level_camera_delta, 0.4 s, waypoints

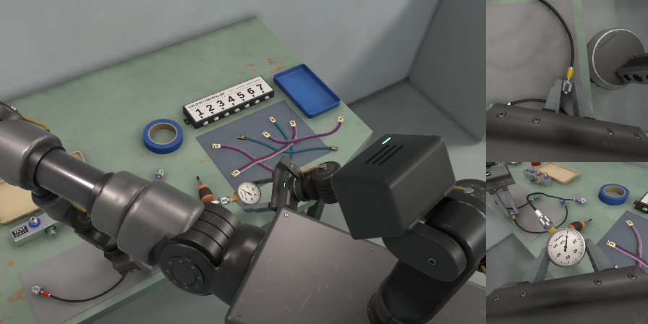R 79 1026 710, -81 55 18, 12 -15 98, 62. L -165 1104 561, 37 93 8, 23 0 -97, 20. Camera 1124, 5 78 62, 100 -6 0

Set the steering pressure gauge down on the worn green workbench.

R500499500500500500490 L497492501500503500480
